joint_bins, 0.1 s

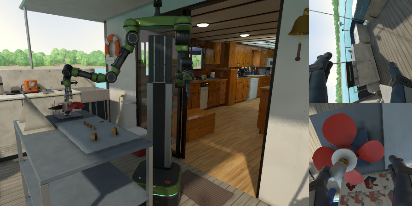R joints 58 25 82 -38 -92 -113, 310 -727 193, 0 0 -100, 66 75 -1, 126, tips 0 -81 143, 12 74 147, -12 74 147. L joints 12 -14 140 0 -98 0, 495 312 332, 91 20 -37, -36 -8 -93, 126, tips 0 75 145, 12 -74 147, -12 -74 147. Torso joints 798. Base. Camera 1697 362 456, -96 -22 -20, -23 97 0

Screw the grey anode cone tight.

126 126 131 127 126 129 247 128 128 128 128 128 128 128 128 128 128 128 128 128 128 128 255 128 128 128 128 128 128 128 128 128 128 128 128 128
